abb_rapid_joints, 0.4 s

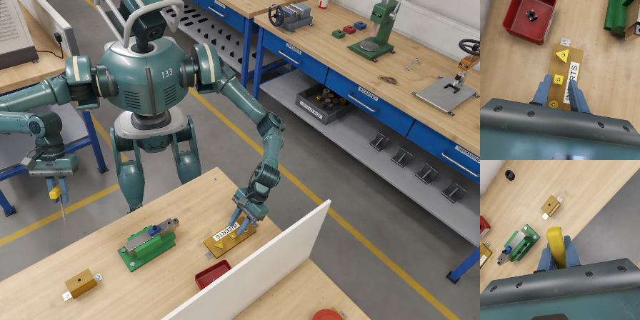R joints 93 70 -75 123 -103 92 -113, 452 -304 230, 45 -7 -89, -25 -97 -5, 16. L joints 55 37 -47 79 -101 80 -40, 573 178 67, 17 -48 -86, -93 -36 1, 32. Torso joints 399. Base. Camera 1169 -73 1042, -65 26 -72, 31 95 7
T_ROB_R: MoveAbsJ [93.3,69.9,-74.9,122.8,-102.8,91.5,-113.4], vmax, fine, tool0;
T_ROB_R: g_MoveTo 16.5;
T_ROB_L: MoveAbsJ [55.4,36.7,-47.0,79.1,-101.1,79.6,-40.1], vmax, fine, tool0;
T_ROB_L: g_MoveTo 32.2;
Set_torso [399.3];
Set_base [0.0,0.0,0.0];

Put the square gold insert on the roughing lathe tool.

T_ROB_R: g_MoveTo 0.0;
T_ROB_L: MoveAbsJ [55.0,35.6,-47.9,77.3,-102.0,78.7,-40.8], vmax, fine, tool0;
T_ROB_L: g_MoveTo 28.2;
Set_base [-0.1,0.1,0.0];
